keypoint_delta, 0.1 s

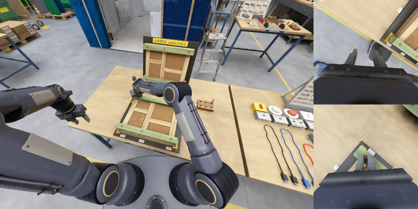R -163 659 598, -24 88 42, 86 0 50, 10. L -420 541 293, 0 100 0, 98 0 20, 51. Base. Head 0 53. Camera 773, 0 80 61, 100 0 0

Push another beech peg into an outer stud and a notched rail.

R500500500487500493513500508 L500500500 B500500500
